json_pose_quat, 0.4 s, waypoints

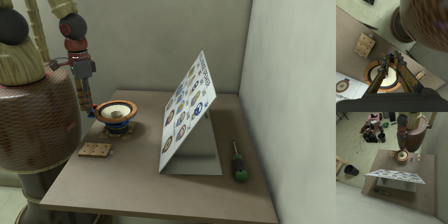R 307 -11 113, 0 -1 -100, -75 66 -1, 13. Camera 828 -681 539, -26 83 -49, 95 30 -1
{"arm": {"position": [0.307, -0.011, 0.113], "rotation": [0.004, 0.414, -0.910, 0.006], "gripper": 0.013}}

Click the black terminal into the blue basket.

{"arm": {"position": [0.308, -0.010, 0.108], "rotation": [0.003, 0.414, -0.910, 0.006], "gripper": 0.006}}
